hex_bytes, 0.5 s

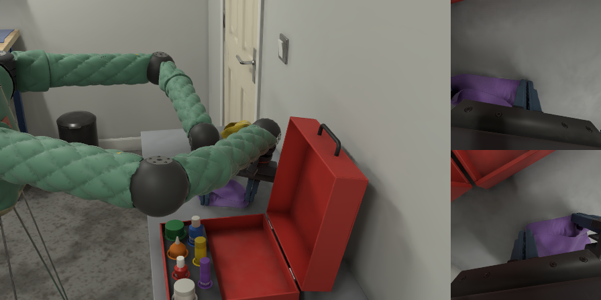R 79 791 1283, -17 98 1, -98 -17 7, 2. L -55 818 1299, 0 100 0, -97 0 25, 2. Base. Camera 831, 0 45 90, 100 -1 0

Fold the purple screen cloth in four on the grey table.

7F18137927F87E986BF2D7D781D73B82A7FB7E8F9E800800800
